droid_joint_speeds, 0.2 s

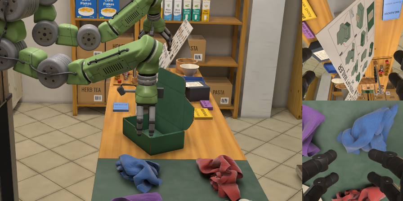R joints 10 -14 76 52 118 150 15, 493 -271 1044, 0 0 -100, -5 100 0, 42, tips 19 -29 147, 18 29 146, -18 29 146, -18 -29 147. L joints 8 -3 75 59 75 163 73, 510 375 1177, 6 47 -88, -99 13 0, 112, tips 18 64 147, 18 -64 146, -18 -64 147, -18 63 147. Torso joints 832. Base. Camera 525 -1591 1592, -1 95 -33, 100 2 3

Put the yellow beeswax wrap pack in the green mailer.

[0.00, -0.01, 0.00, 0.00, 0.00, 0.00, 0.00, 0.67, 0.000, 0.000, 0.000, 0.000, 0.000, 0.000, 0.000, 0.000, 0.000, 0.000, 0.000, 0.000, 0.00, -0.01, 0.01, 0.00, -0.01, 0.00, 0.00, 0.11, 0.000, 0.000, 0.000, 0.000, 0.000, 0.000, 0.000, 0.000, 0.000, 0.000, 0.000, 0.000, 0.000, 0.030, 0.134, -0.61]
